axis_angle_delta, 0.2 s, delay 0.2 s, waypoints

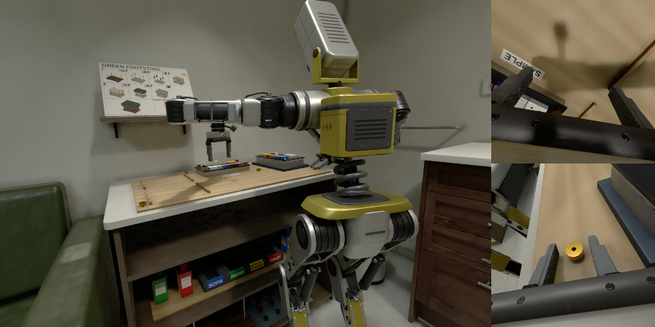R 459 -158 830, -29 85 -44, 95 32 0, 44. L 402 364 926, 0 0 -100, -65 76 0, 110. Base. Camera -634 421 1075, 97 -17 -18, -18 -98 -4

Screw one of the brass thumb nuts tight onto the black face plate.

right position: -0.4 0.3 3.4; rotation: -0.74 -0.37 0.56 23.3
left position: 0.1 -0.1 0.0; rotation: 0.50 -0.08 -0.87 0.4
base: 0.0 0.0 0.0
